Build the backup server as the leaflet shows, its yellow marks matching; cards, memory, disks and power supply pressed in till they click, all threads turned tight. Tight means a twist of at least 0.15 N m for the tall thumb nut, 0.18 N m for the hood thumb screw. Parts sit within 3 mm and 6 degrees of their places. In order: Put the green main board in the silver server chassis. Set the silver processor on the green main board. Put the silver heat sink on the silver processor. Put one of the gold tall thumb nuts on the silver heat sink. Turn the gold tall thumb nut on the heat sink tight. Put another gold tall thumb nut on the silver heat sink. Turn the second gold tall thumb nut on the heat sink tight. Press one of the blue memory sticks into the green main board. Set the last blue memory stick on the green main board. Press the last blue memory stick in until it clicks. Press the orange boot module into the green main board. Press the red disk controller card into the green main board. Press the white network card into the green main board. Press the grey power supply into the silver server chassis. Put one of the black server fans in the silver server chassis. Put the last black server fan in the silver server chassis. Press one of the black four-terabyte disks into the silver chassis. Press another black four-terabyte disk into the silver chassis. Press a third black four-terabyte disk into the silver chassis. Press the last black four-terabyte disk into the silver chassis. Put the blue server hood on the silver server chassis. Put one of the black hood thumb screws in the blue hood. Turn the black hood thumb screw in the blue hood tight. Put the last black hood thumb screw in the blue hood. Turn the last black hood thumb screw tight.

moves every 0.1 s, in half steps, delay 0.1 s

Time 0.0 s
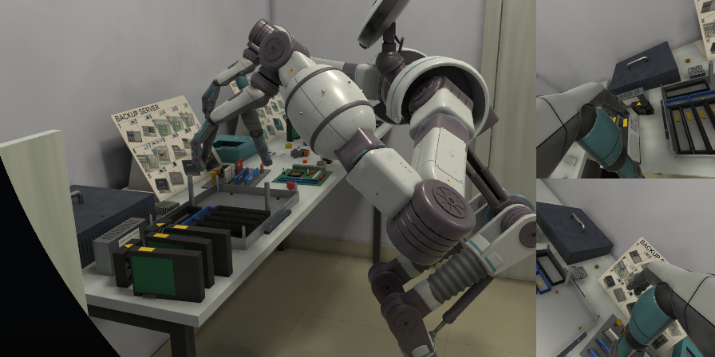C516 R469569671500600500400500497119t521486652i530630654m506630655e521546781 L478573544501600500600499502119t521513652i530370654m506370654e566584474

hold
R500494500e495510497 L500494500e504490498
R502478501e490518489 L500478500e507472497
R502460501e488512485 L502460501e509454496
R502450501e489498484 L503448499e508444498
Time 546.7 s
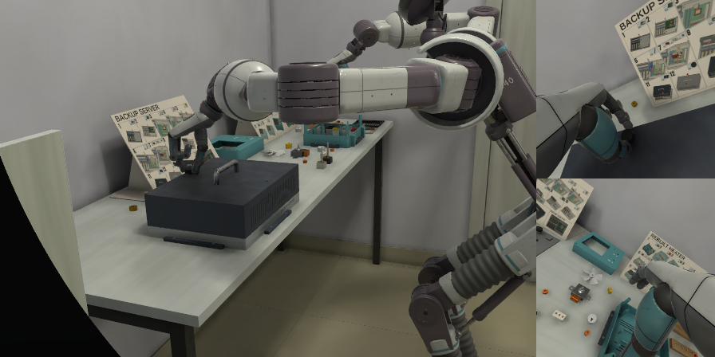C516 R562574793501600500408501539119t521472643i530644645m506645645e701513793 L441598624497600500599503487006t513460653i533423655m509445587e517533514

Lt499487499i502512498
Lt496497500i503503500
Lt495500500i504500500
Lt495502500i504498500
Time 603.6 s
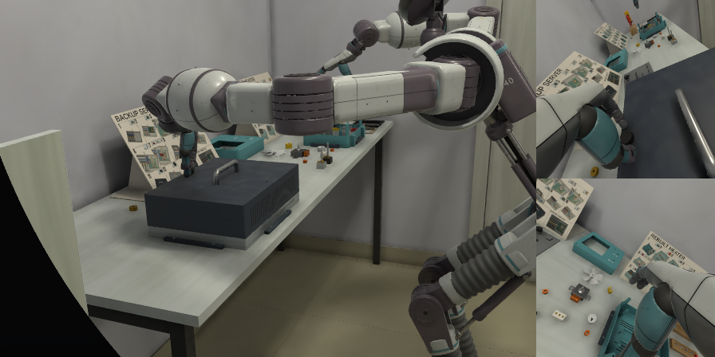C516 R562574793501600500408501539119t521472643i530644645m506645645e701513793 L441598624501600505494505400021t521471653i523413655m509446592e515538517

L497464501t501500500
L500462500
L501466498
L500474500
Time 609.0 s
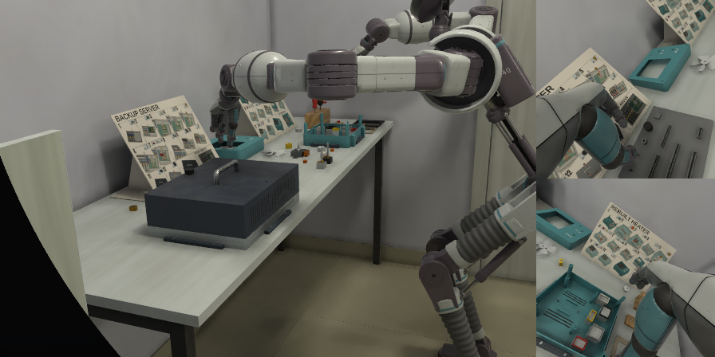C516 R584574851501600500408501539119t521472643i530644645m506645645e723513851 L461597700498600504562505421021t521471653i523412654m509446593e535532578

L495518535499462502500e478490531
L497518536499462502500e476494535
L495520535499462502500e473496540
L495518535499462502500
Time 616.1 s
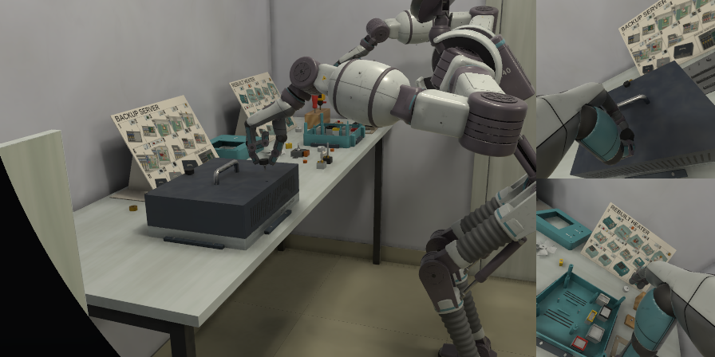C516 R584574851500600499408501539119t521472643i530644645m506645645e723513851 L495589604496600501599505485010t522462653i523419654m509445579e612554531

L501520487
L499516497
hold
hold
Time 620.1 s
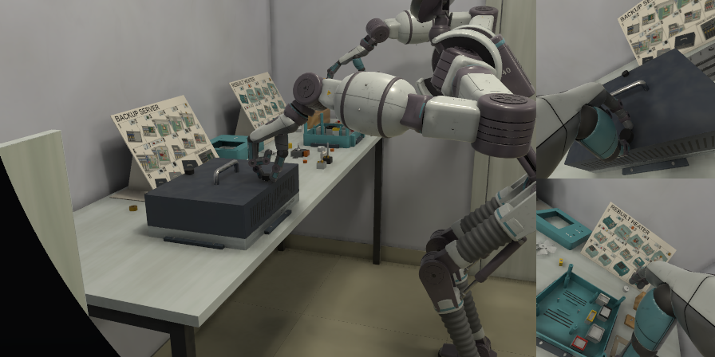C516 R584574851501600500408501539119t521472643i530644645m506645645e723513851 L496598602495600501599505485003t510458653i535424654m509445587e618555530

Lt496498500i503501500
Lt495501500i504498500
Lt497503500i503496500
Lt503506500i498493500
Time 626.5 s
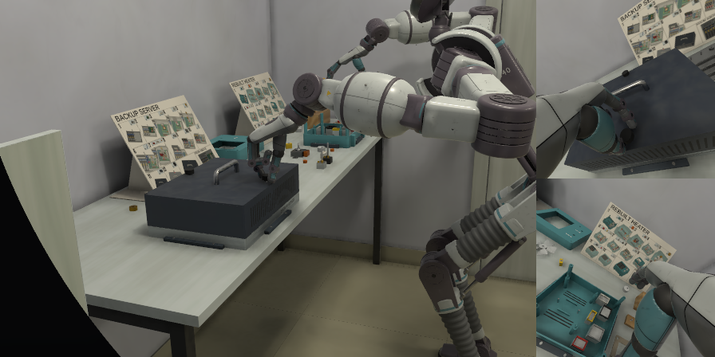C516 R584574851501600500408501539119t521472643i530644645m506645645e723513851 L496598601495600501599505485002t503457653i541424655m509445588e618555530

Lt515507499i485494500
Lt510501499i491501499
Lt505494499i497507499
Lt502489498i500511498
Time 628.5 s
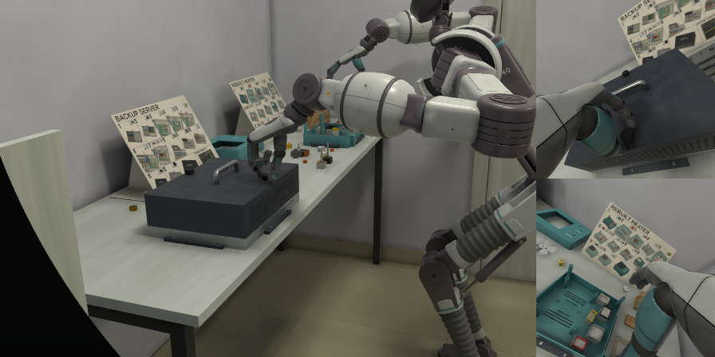C516 R584574851501600500408501539119t521472643i530644645m506645645e723513851 L496598601495600501599505485005t504458653i539422654m509445588e618555530

Lt512503499i488498500
Lt506496499i494504499
Lt503491499i499510499
Lt502489499i501511499
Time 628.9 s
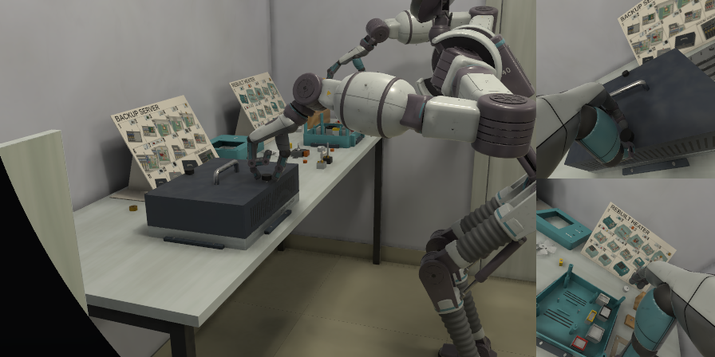C516 R584574851501600500408501539119t521472643i530644645m506645645e723513851 L496598601495600501599505485013t521464652i523417654m509445588e618555530

Lt499491498
Lt498491498i503509498
Lt496490498i504509498
Lt495489498i506510497
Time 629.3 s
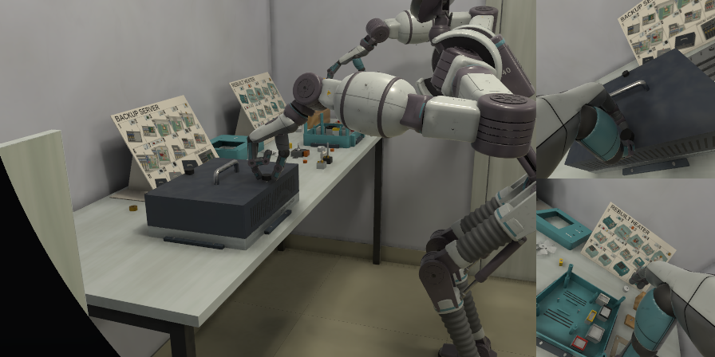C516 R584574851501600500408501539119t521472643i530644645m506645645e723513851 L496598601495600501599505485009t520462653i524420655m509445588e618555530

Lt495488498i506511497
Lt495487498i506512497
Lt497486498i505512497
Lt498486499i503512498
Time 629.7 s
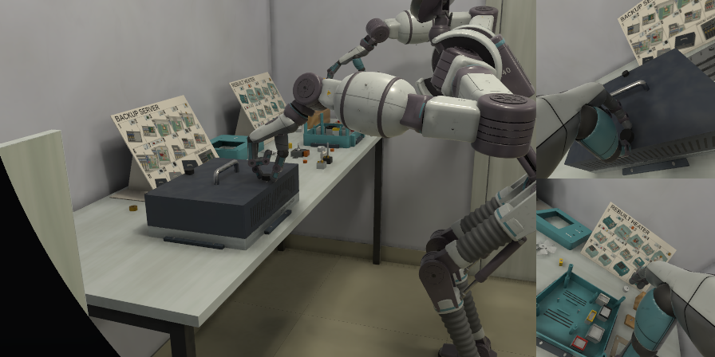C516 R584574851501600500408501539119t521472643i530644645m506645645e723513851 L496598601495600501599505485006t512459653i532422654m509445588e618555530

hold
Lt496498500i503501500
Lt495501500i504498500
Lt497503500i503497500
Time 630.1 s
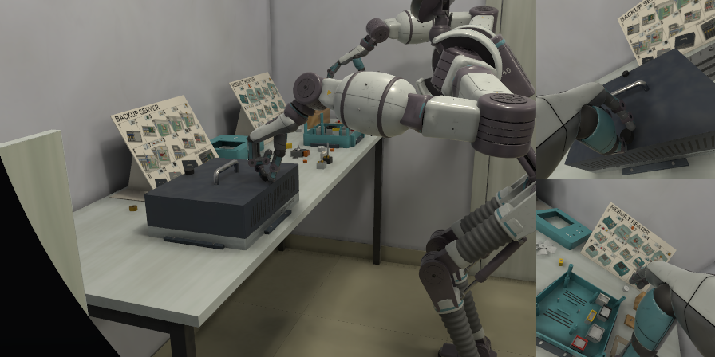C516 R584574851501600500408501539119t521472643i530644645m506645645e723513851 L496598602495600501599505485000t506455653i538427655m509445588e618555530

Lt503506499i498493500
Lt511509499i490491500
Lt517509499i485491500
Lt514506500i486496500
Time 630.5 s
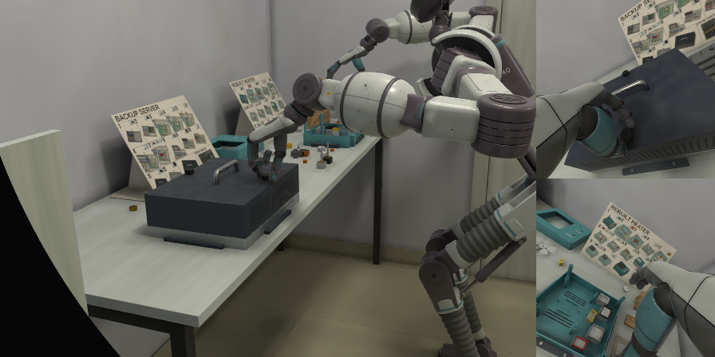C516 R584574851501600500408501539119t521472643i530644645m506645645e723513851 L496598601495600501599505485007t507460653i537420655m509445588e618555530

Lt509499499i492502499
Lt504493499i497508499
Lt502489498i500511498
Lt499490498i501510498
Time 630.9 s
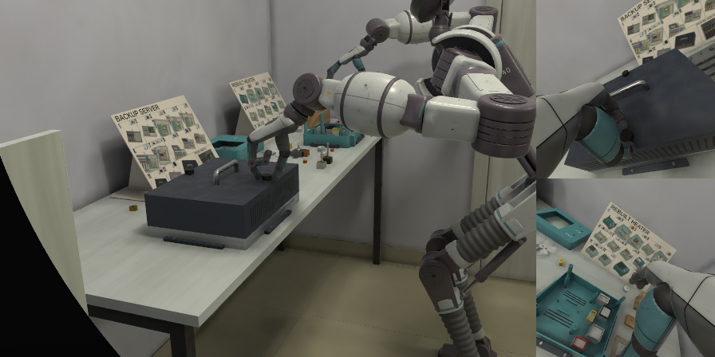C516 R584574851501600500408501539119t521472643i530644645m506645645e723513851 L496598601495600501599505485011t521463652i524418654m509445588e618555530

Lt498491498i502509498
Lt497491498i504509498
Lt496490498i506510498
Lt495489498i506511498
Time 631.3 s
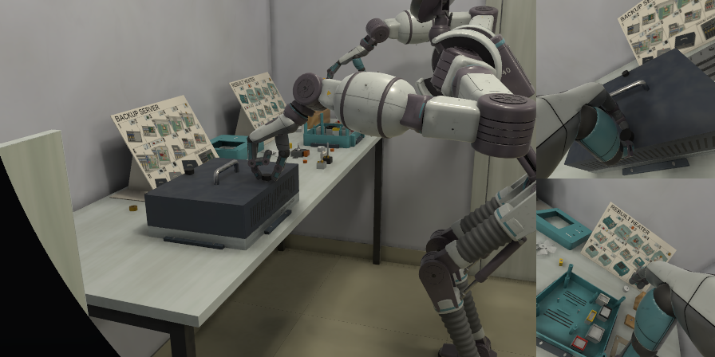C516 R584574851501600500408501539119t521472643i530644645m506645645e723513851 L496598601495600501599505485009t519462652i526420654m509445588e618555530

Lt495487499i506512498
Lt496487499i505512498
Lt497486499i503512498
Lt499487498i501511497
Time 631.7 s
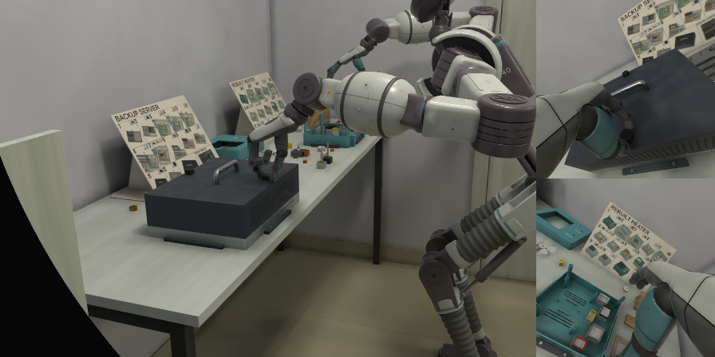C516 R584574851501600500408501539119t521472643i530644645m506645645e723513851 L496598602495600501599505485003t510458653i535424655m509445588e618555530

Lt496496499i503502499
Lt495500499i504499499
Lt496501500i504497500
Lt500504500i500495500
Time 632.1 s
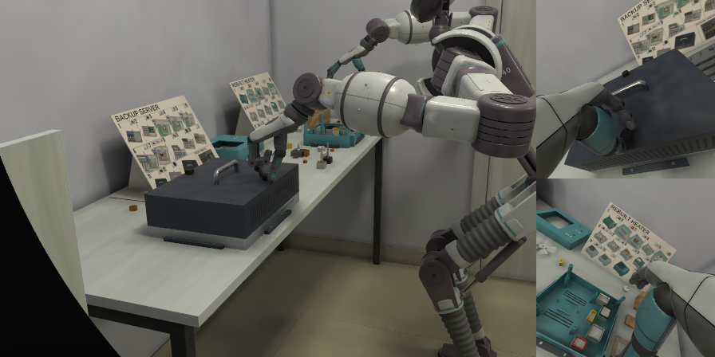C516 R584574851501600500408501539119t521472643i530644645m506645645e723513851 L496598601495600501599505485000t503455652i540426654m509445588e618555530

Lt508508500i493492500
Lt515509500i486491500
Lt517508500i485493500
Lt511502500i490499500
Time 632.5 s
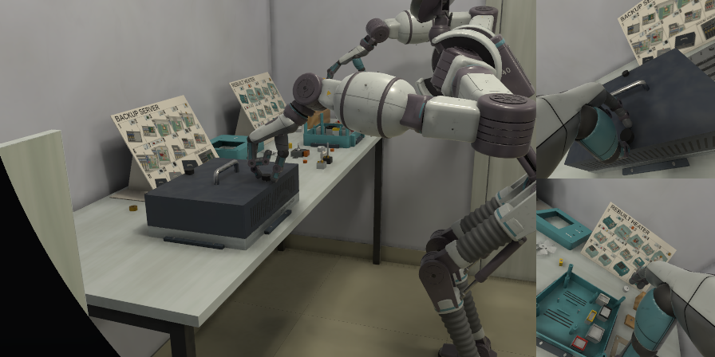C516 R584574851501600500408501539119t521472643i530644645m506645645e723513851 L496598601495600501599505485012t514463653i531417654m509445588e618555530

Lt506495499i496506499
Lt502490498i499511498
Lt500490498i501511498
Lt499491498
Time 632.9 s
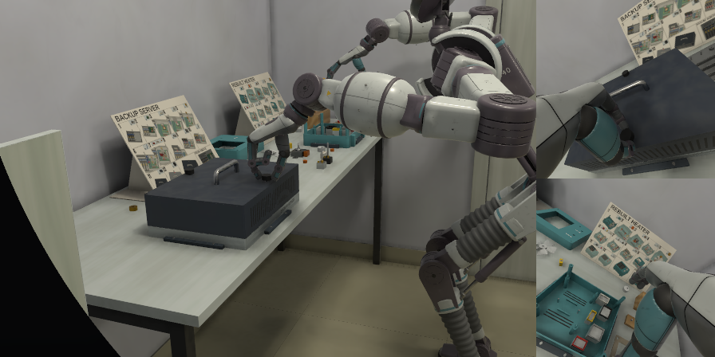C516 R584574851501600500408501539119t521472643i530644645m506645645e723513851 L496598601495600501599505485010t521462652i523419654m509445588e618555530

Lt497491498i503509498
Lt496490498i504509498
Lt495489498i506510498
Lt495488498i507511498
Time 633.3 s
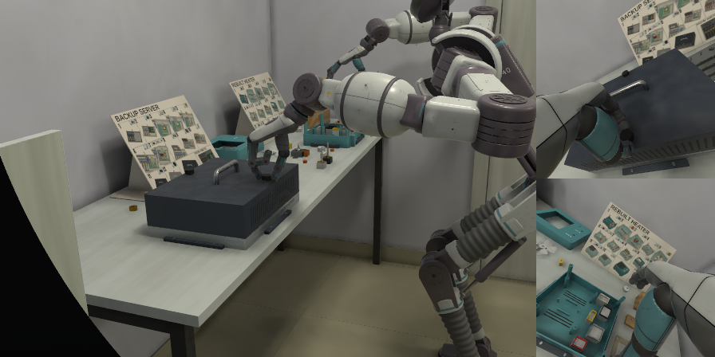C516 R584574851501600500408501539119t521472643i530644645m506645645e723513851 L496598602495600501599505485009t518462653i526420654m509445588e618555530

Lt495487498i506512498
Lt496486499i504512498
Lt498486499i502512498
Lt496495500i503503500
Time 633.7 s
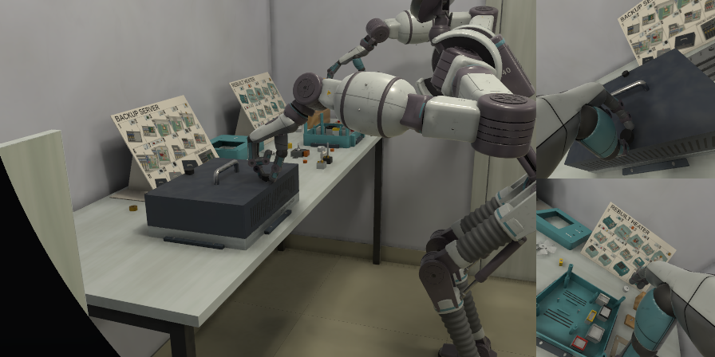C516 R584574851501600500408501539119t521472643i530644645m506645645e723513851 L496598602495600501599505485002t508457653i536425655m509445588e618555530

Lt496498500i504500500
Lt495501499i504498499
Lt498503499i502496499
Lt505507500i496493500
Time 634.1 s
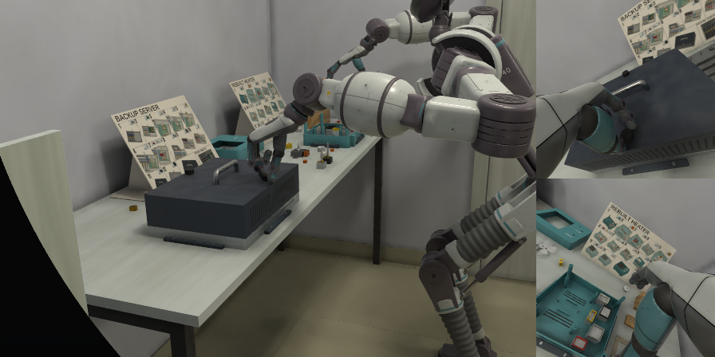C516 R584574851501600500408501539119t521472643i530644645m506645645e723513851 L496598601495600501599505485000t503456653i541426654m509445588e618555530

Lt513509500i488491500
Lt517509500i484492500
Lt513504500i487497500
Lt507498499i493503500
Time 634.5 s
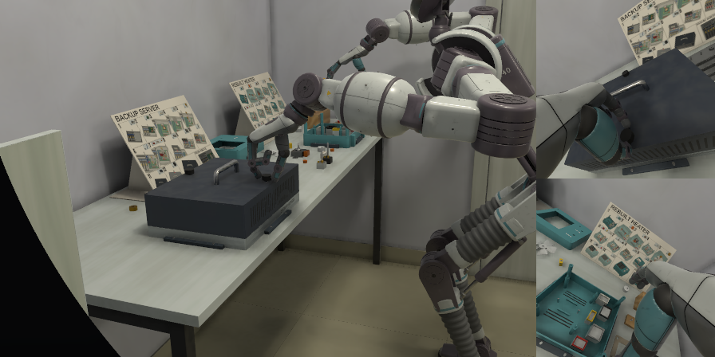C516 R584574851501600500408501539119t521472643i530644645m506645645e723513851 L496598601495600501599505485014t517465653i527416654m509445588e618555530

Lt503491498i498509499
Lt502489498i501511498
Lt500490498i502510498
Lt498491498i503509498
Lt497490498i504509498
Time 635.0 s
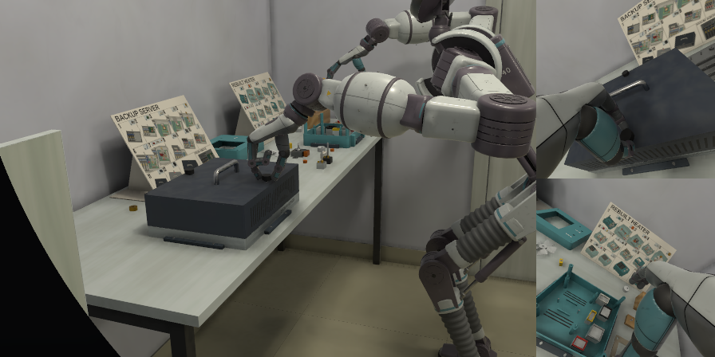C516 R584574851501600500408501539119t521472643i530644645m506645645e723513851 L496598601495600501599505485010t521462652i524419654m509445588e618555530

Lt495490498i505510498
Lt495488499i506511498
Lt495487499i506512498
Lt497487499i505512498
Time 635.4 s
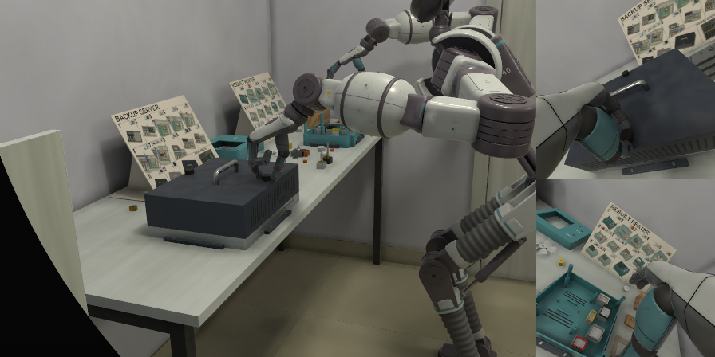C516 R584574851501600500408501539119t521472643i530644645m506645645e723513851 L496598601495600501599505485008t515461653i530421655m509445588e618555530

Lt498486498i503512497
Li501511497
Lt496497499i503502499
Lt495500500i504498500
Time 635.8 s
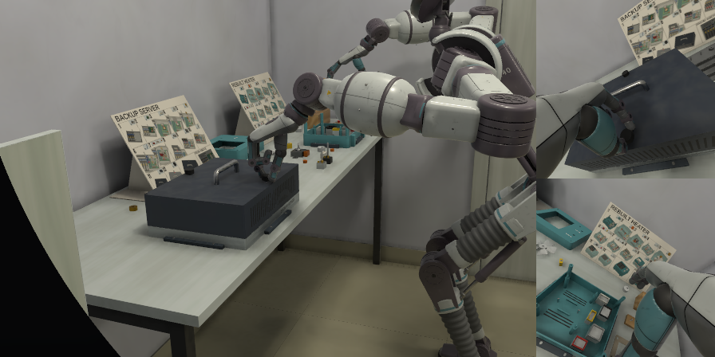C516 R584574851501600500408501539119t521472643i530644645m506645645e723513851 L496598602495600501599505485000t507455653i538427654m509445588e618555530

Lt496502500i503497500
Lt502505500i499494500
Lt510509500i491491500
Lt516509500i485491500
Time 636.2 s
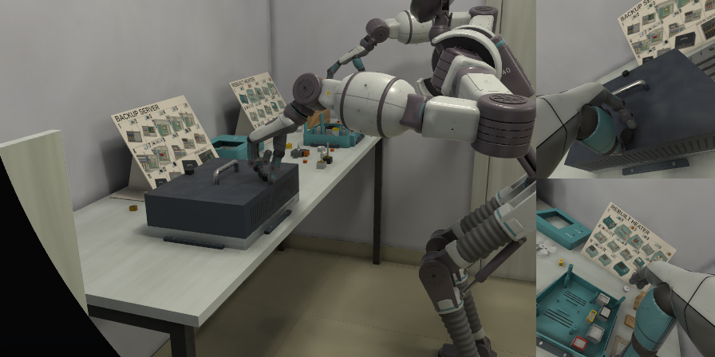C516 R584574851501600500408501539119t521472643i530644645m506645645e723513851 L496598601495600501599505485002t503457653i541424654m509445588e618555530

Lt515507500i485494500
Lt510500499i491501500
Lt505494499i497507499
Lt502489498i500511498
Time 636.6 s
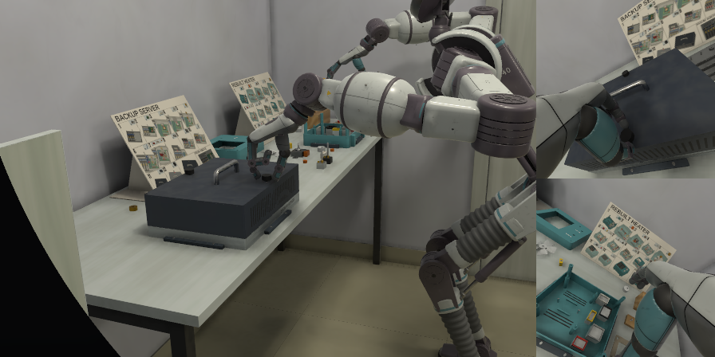C516 R584574851501600500408501539119t521472643i530644645m506645645e723513851 L496598601495600501599505485015t520465653i524415654m509445588e618555530

Lt499490498i501510498
Li502509498
Lt497491498i503509498
Lt496490498i505510498
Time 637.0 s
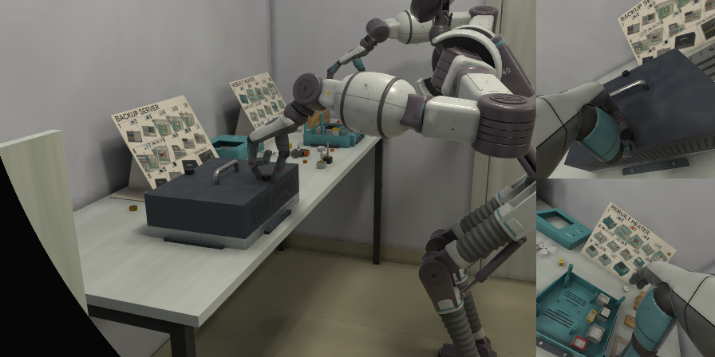C516 R584574851501600500408501539119t521472643i530644645m506645645e723513851 L496598601495600501599505485009t521462653i524420654m509445588e618555530

Lt495489498i506510498
Lt494488498i506511498
Lt495487499i505512498
Lt497486499i504512498
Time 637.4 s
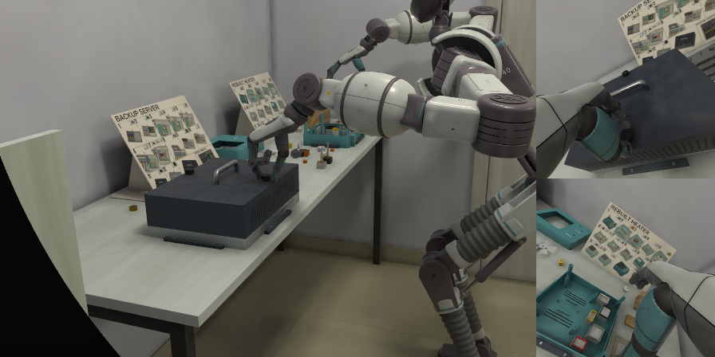C516 R584574851501600500408501539119t521472643i530644645m506645645e723513851 L496598602495600501599505485007t514460653i531421655m509445588e618555530

Lt499486499i502512498
Lt496496499i503503499
Lt496499499i504500499
Lt495501499i504498499
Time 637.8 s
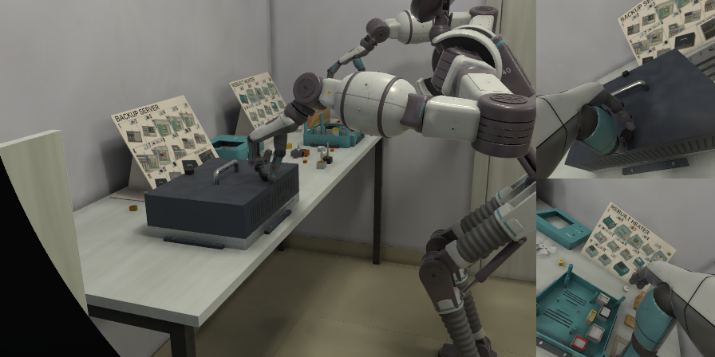C516 R584574851501600500408501539119t521472643i530644645m506645645e723513851 L496598602495600501599505485000t506455653i538427655m509445588e618555530

Lt499503500i501495500
Lt506508500i494492500
Lt514510500i487491500
Lt517508500i485493500
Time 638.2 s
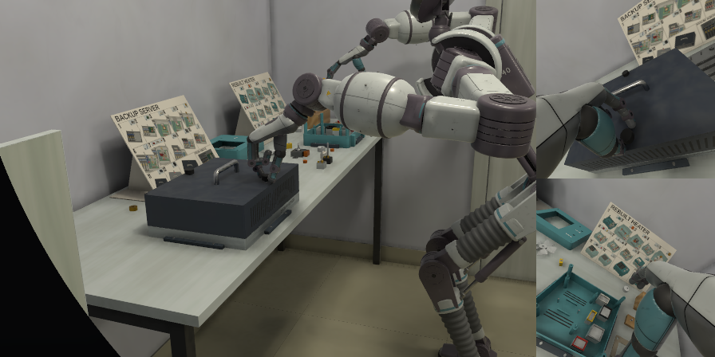C516 R584574851501600500408501539119t521472643i530644645m506645645e723513851 L496598601495600501599505485005t504458653i539422654m509445588e618555530

Lt512503499i489498500
Lt507496499i495504500
Lt503491499i499510499
Lt501489499i500511499
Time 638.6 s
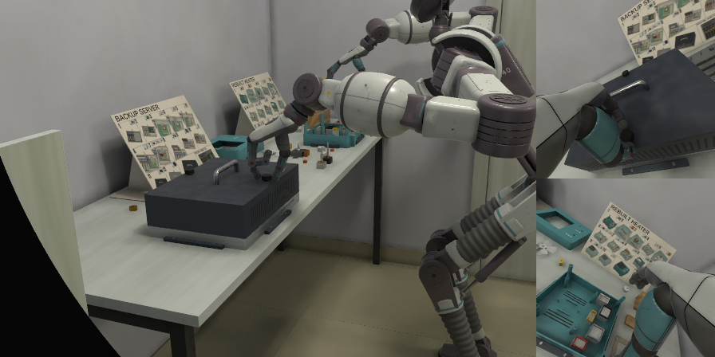C516 R584574851501600500408501539119t521472643i530644645m506645645e723513851 L496598601495600501599505485013t521464652i524417654m509445588e618555530

Lt499491498i501509498
Lt498491498i503509498
Lt496490498i504510498
Lt495489498i505510498
